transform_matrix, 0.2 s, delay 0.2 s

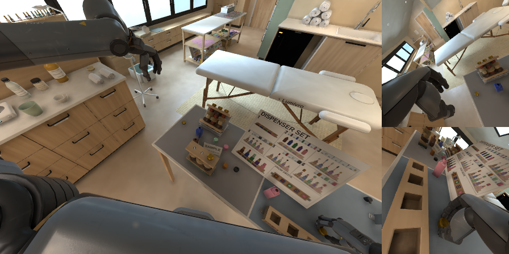R 195 -546 880, 0 0 -100, 88 47 0, 21, tips 17 29 123, 25 67 125, 6 65 124, -13 40 60. L 580 251 1293, 0 0 -100, -97 24 0, 41, tips 17 -18 123, 26 -75 124, 6 -75 124, -13 -40 67. Base. Camera 124 13 1576, 60 10 -79, 17 -99 0
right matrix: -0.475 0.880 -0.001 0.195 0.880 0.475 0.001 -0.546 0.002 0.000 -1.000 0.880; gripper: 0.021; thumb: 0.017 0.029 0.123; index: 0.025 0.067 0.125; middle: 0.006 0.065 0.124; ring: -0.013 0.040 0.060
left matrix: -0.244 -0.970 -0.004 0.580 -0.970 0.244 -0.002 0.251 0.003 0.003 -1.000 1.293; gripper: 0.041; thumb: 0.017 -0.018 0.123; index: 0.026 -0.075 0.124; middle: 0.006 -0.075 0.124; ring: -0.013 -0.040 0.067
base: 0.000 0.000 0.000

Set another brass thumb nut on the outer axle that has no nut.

right matrix: -0.535 0.845 -0.002 0.205 0.845 0.535 0.001 -0.532 0.002 -0.001 -1.000 0.928; gripper: 0.006; thumb: 0.018 0.040 0.120; index: 0.024 0.061 0.123; middle: 0.006 0.061 0.123; ring: -0.013 0.041 0.057
left matrix: -0.244 -0.970 -0.003 0.580 -0.970 0.244 -0.003 0.252 0.003 0.003 -1.000 1.293; index: 0.026 -0.076 0.124; middle: 0.006 -0.076 0.124; ring: -0.013 -0.040 0.066
